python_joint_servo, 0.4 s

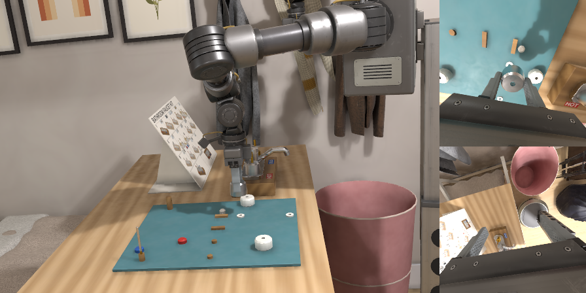R joints 151 56 -131 128 -82 31 -132, 381 -400 409, -1 0 -100, -97 -23 1, 110. L joints 90 40 -119 118 -64 -13 -1, 421 275 103, 0 0 -100, 24 -97 0, 47. Torso joints 923. Base. Camera -58 1492 575, 38 -89 -26, -92 -37 -10
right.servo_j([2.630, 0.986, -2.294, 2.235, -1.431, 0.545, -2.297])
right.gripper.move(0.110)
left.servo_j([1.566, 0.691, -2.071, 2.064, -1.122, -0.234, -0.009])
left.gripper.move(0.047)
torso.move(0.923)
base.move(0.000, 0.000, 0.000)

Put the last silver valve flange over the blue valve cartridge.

right.servo_j([2.629, 0.988, -2.295, 2.233, -1.431, 0.544, -2.301])
left.servo_j([1.603, 0.386, -1.967, 1.854, -1.193, -0.078, 0.117])
left.gripper.move(0.042)
